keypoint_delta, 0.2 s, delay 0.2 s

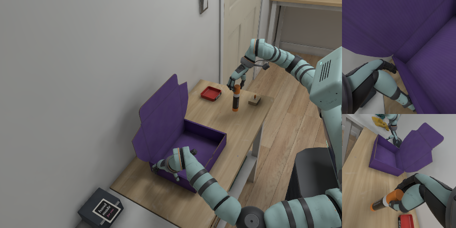R 216 789 993, 0 100 0, -94 0 -34, 22, tips 13 21 104, 18 57 106, 3 55 105. L -124 902 620, 0 100 0, 86 0 -51, 81, tips 13 10 103, 18 -89 104, 4 -90 105. Base. Camera 1723, -8 67 73, 99 12 0

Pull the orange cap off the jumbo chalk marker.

R500500500486499495514499505t502518495i499487496m500495498 L535500556500500500500500499i500500500m500500500
